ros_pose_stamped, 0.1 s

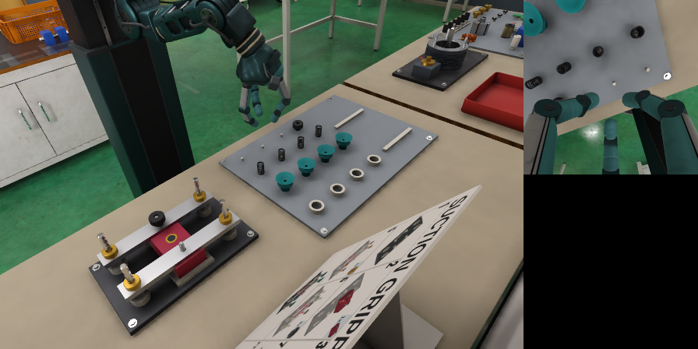R 364 58 945, 0 0 -100, -86 -52 0, 35, tips 0 -26 152, 22 13 152, -22 13 152. Base. Camera 831 -424 1350, -53 53 -66, 74 67 -6
pose: {position: {x: 0.3638, y: 0.0584, z: 0.9449}, orientation: {x: -0.870, y: 0.492, z: -0.001, w: 0.001}}
gripper: {position: 0.0348}
thumb: {thumb_x: 0.0000, thumb_y: -0.0256, thumb_z: 0.1525}
index: {index_x: 0.0223, index_y: 0.0129, index_z: 0.1522}
middle: {middle_x: -0.0222, middle_y: 0.0128, middle_z: 0.1523}
base: {forward: 0.0000, left: 0.0000, turn_left: 0.000}

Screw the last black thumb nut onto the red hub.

pose: {position: {x: 0.3694, y: 0.0584, z: 0.9425}, orientation: {x: -0.870, y: 0.492, z: 0.002, w: -0.001}}
gripper: {position: 0.0346}
index: {index_x: 0.0221, index_y: 0.0121, index_z: 0.1521}
middle: {middle_x: -0.0219, middle_y: 0.0129, middle_z: 0.1517}
base: {forward: 0.0339, left: 0.0000, turn_left: 0.000}
